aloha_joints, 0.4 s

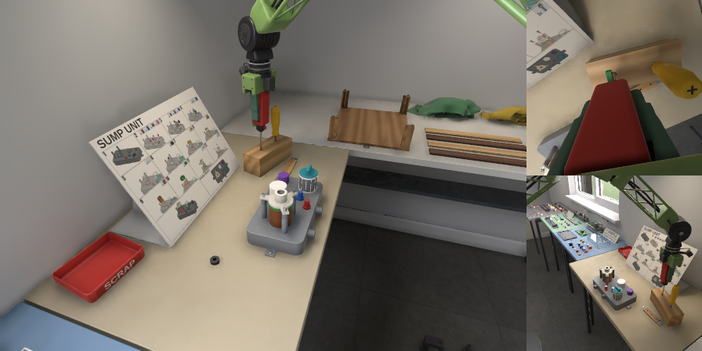R joints 12 53 77 0 50 -17, 1000 -198 186, 0 0 -100, 8 -100 0, 41. Torso joints 761. Camera 387 480 546, 56 -63 -53, -75 -66 -2
[0.208, 0.916, 1.343, 0.003, 0.881, -0.290, 0.40, 0.761]

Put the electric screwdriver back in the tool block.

[0.208, 0.944, 1.359, 0.003, 0.836, -0.290, 0.31, 0.761]
